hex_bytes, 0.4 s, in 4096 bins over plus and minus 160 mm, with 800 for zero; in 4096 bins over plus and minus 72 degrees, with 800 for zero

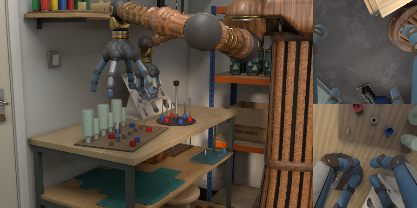R -41 365 2212, 6 100 1, -57 2 82, 37, tips 0 -28 179, 28 0 179, 0 28 179, -28 -1 179. L -127 222 1491, 0 100 0, 27 0 96, 195, tips 0 110 179, 110 0 179, 0 -110 179, -110 0 179. Base. Camera 1357, 0 18 98, 100 0 0

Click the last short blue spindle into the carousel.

BFD56A81B7ED7FE7D1CF48008008008008008008008008008008008007FF7FC801800800800000800800800800800800800800800800800800800800800
